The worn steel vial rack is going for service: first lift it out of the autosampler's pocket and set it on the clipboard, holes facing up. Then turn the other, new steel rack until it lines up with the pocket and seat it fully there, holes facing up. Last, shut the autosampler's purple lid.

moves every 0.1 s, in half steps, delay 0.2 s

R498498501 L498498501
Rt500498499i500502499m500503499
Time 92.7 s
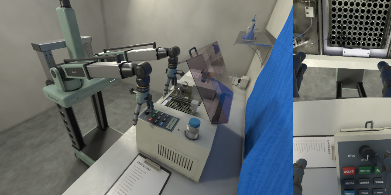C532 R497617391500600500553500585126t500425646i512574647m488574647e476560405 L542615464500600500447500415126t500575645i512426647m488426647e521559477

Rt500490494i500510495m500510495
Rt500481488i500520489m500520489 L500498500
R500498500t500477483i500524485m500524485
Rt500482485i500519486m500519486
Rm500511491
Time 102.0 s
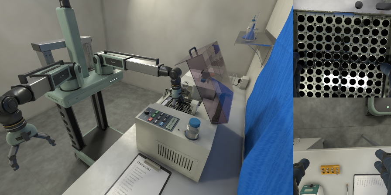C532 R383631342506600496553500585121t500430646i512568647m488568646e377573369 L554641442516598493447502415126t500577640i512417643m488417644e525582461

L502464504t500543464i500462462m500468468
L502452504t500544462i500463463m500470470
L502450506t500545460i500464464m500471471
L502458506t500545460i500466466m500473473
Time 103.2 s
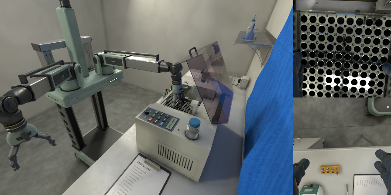C532 R384631342506600496553500585121t500430646i512568647m488568646e377573369 L555633442517598494447504415126t500581638i512421646m488421646e524575461

L498486501t500541462i500471470m500473472
L496472502501498497500i500471470m500472472
L484462509t500541463i500470470m500472472
L466460521i500470470m500472472
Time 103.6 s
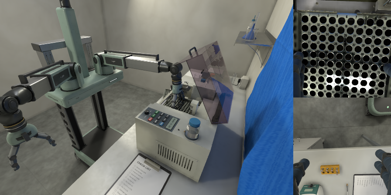C532 R384631342506600496553500585121t500430646i512568647m488568646e377573369 L555633442517598494447504415126t500582637i512422646m488422647e524575461

L448460535i500470470m500472472
L433460546t500540463i500470469m500471472
L418458557t500540463i500469469m500471472
L406454566t500540463i500470469m500471472
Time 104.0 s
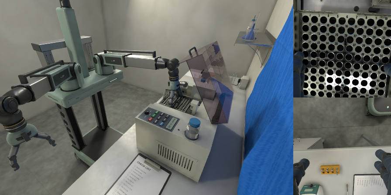C532 R384631342506600496553500585121t500430646i512568647m488568646e377573369 L549627446518598495448505415126t500582637i512423647m488423647e520571463

L399448575t500540463i500470469m500471472
L395446581t500540463i500470469m500471472
L394444582t500540463i500470469m500471472
L392444583t500540463i500470469m500471472
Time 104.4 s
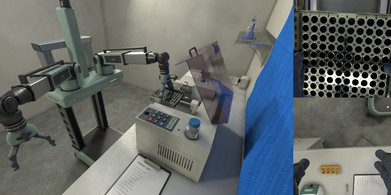C532 R384631342506600496553500585121t500430646i512568647m488568646e377573369 L536621454518598495448505415126t500582637i512423647m488423647e506565473

L388448574t500540463i500470469m500471472
L380456560t500540463i500470469m500471472
L374472531t500540463i500470469m500471472
L372492495t500540463i500470469m500471472
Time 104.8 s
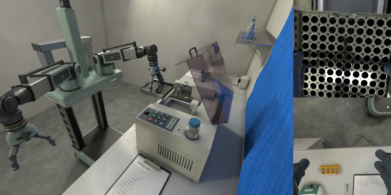C532 R384631342506600496553500585121t500430646i512568647m488568646e377573369 L517612469518598495448505415126t500582637i512423647m488423647e489559485

L382514457t500540463i500470469m500471472
L397532426t500540463i500470469m500471472
L412544405t500540463i500470469m500471472
L421550396t500540463i500470469m500471472
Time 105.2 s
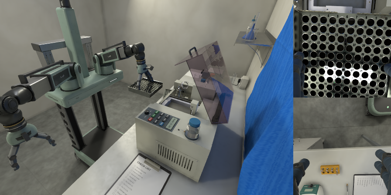C532 R383631342506600496553500585121t500430646i512568647m488568646e377573369 L497611468518598495448505415126t500582637i512423647m488423647e471559488

L428552391t500540463i500470469m500471472
L429554389t500540463i500470469m500471472
L431556388t500540463i500470469m500471472
L431556388t500540463i500470469m500471472
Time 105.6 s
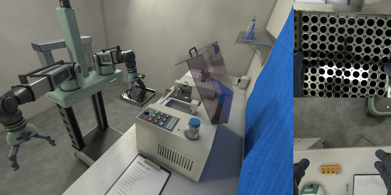C532 R384631342506600496553500585121t500430646i512568647m488568646e377573369 L484620451518598496448506415126t500582637i512423647m488423647e460565476

L432554390t500540463i500470469m500471472
L429554389t500540463i500470469m500471472
L429554389t500540463i500470469m500471472
L431554388t500540463i500470469m500471472
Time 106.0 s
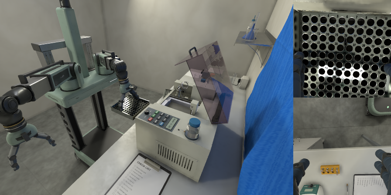C532 R383631342506600496553500585121t500430646i512568647m488568646e377573369 L474628435518598496448506415126t500582637i512423647m488423647e452572460

L432554390t500540463i500470469m500471472
L432556390t500540463i500470469m500471472
L432554390t500540463i500470469m500471472
L432554390t500540463i500470469m500471472
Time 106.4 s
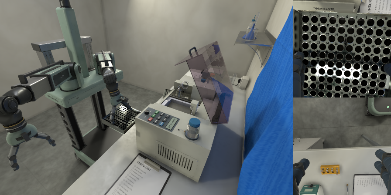C532 R383631342506600496553500585121t500430646i512568647m488568646e377573369 L462639415518598496448506415126t500582637i512423647m488423647e444580443

L432554390t500540463i500470469m500471472
L434556389t500540463i500470469m500471472
L453568398t500540463i500470469m500471472
L483584414t500540463i500470469m500471472
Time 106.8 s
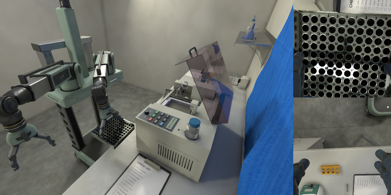C532 R383631342506600496553500585121t500430646i512568647m488568646e377573369 L451648396518598496448506415126t500582637i512423647m488423647e436587426

L516598441t500540463i500470469m500471472
L540602466t500540463i500470469m500471472
L544600486t500540463i500470469m500471472
L533592497t500540463i500470469m500471472
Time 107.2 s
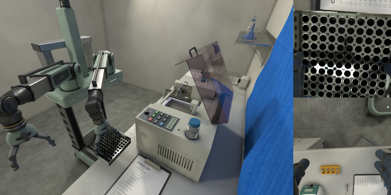C532 R383631342506600496553500585121t500430646i512568647m488568646e377573369 L448663383518598496448506415126t500582637i512423647m488423647e432598411

L518576501t500540463i500470469m500471472
L507556501t500540463i500470469m500471472
L501538502t500540463i500470469m500471472
L501526502t500540463i500470469m500471472
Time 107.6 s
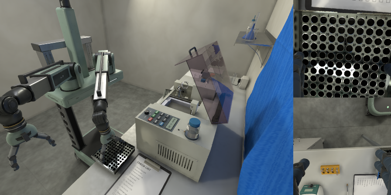C532 R383631342506600496553500585121t500430646i512568647m488568646e377573369 L453678382518598495448505415126t500582637i512423647m488423647e437612409

L501514502t500540463i500470469m500471472
L501504502t500540463i500470469m500471472
Lt500540463i500470469m500471472
Lt500540463i500470469m500471472
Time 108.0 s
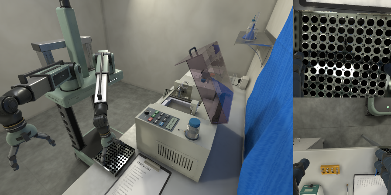C532 R383631342506600496553500585121t500430646i512568647m488568646e377573369 L453682382518598496448506415126t500582637i512423647m488423647e437617409

Lt500540463i500470469m500471472
Lt500540463i500469469m500471472
Lt500537468i500474475m500469471
Lt500506500i500492494m500489492
Lm500492495
hold
Lt500506498
Lt500508497i500494497m500493496
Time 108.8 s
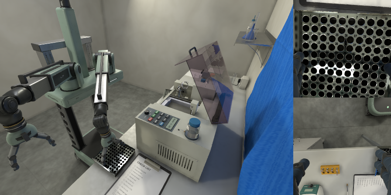C532 R383631342506600496553500585121t500430646i512568647m488568646e377573369 L453682382518598495448506415126t500583639i512423646m488423646e437617409

Lt500509496i500494497
L501502502i500495496m500493495
hold
hold
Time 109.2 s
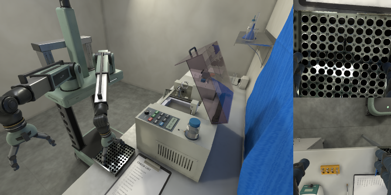C532 R383631342506600496553500585121t500430646i512568647m488568646e377573369 L453682382518598495448505415126t500582641i512422644m488422645e437617409

hold
R515504511499500498500 L501482502t500492504i500509503m500504502
R533512521 L502460504i500509504m500508503
R559524536498500496500 L507436510500502500500t500492504m500508502
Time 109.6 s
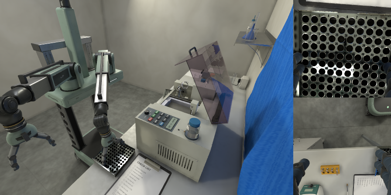C532 R383631342506600496553500585121t500430646i512568647m488568646e377573369 L453682382518598495448505415126t500583641i512422643m488423644e437617409

R581532548498500496500 L512424523500504500500
R598540556496500495500 L530436555501510502500t500497501
R605542562496500495500 L547456586501514502500
R608544565496500495500 L561474613501518502500t500497501i500505501m500505501
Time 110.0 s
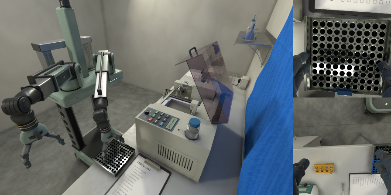C532 R391634346507600496553500585121t500430646i512568647m488568646e382576374 L453675383518598495447505415126t500575645i512431647m488431646e438611410

R611544566498500494500 L566482624500520500500t500482505i500516503m500516503
R611544566497500493500 L567486628500522500500t500496501i500501501m500501501
R611546566497500493500 L567488628500522500500t500488502i500506501m500506502
R610546564497500493500 L567488628500522500500t500506497i500491498m500491498
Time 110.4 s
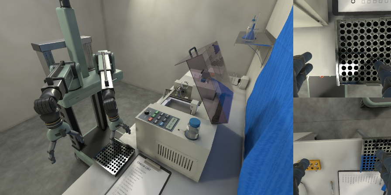C532 R408641356509599493553501585121t500430646i512568647m488568646e394582384 L462669398516598493440505420115t500569647i512437648m488437648e445605426

R610546564498500494500 L567488628501522502500
R610546564498500494500 L569488627501522502500i500493498
R611546566497500493500 L569488627500522500500
R611546566497500493500 L567488628500522500500
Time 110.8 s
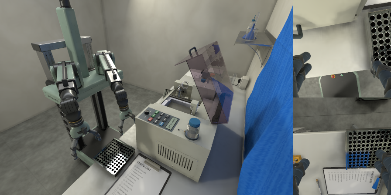C532 R426649366513599492553500585121t500430646i512568647m488568646e407588393 L473667418515598491430504428115t500567647i512434648m488434648e453603447

R607548563497500493500 L567488628500522500500
R592556554 L567488628500522500500
R572566541498498496500 L568488625500522500500
R544564527 L568488625500522500500
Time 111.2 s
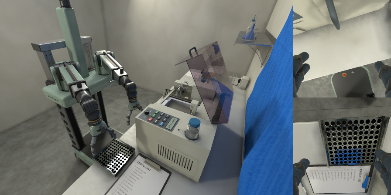C532 R444657376516598490553500585121t500430646i512568647m488568646e419595402 L484665439513598489422504438121t500569646i512432647m488432647e462602466

R521554515 L566488626500522500500
R507536506499500498500 L567488628503522501500
L567488628503522501500
L567488628500522500500
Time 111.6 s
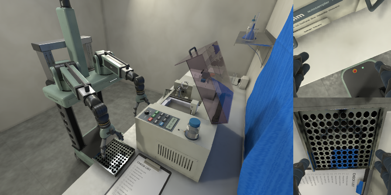C532 R453668381517598489552500585121t500430646i512568647m488568646e426603406 L496664461511598487414503449121t500570646i512432647m488432647e470600484

R500500500 L566488626500522500500
L566488626500522500500
L566488626500522500500
L567488628500522500500
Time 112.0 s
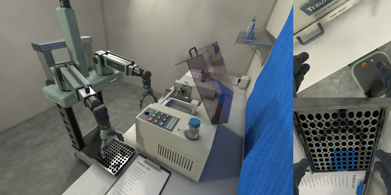C532 R453670381518598489553500585121t500430646i512568647m488568646e426605406 L507662482509599485408502460121t500570646i512432647m488432647e479599502

L567488628502522499500
L569488627502522499500
L568488625503522501500
L574490623501522502500
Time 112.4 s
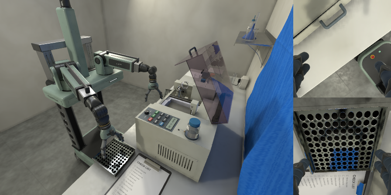C532 R453670381518598489553500585121t500430646i512568647m488568646e426605406 L518660502507598484404502472121t500570646i512432647m488432647e489597518

L579492619501520502500
L587496613500518500500
L595498607500518500500
L602502602500518500500
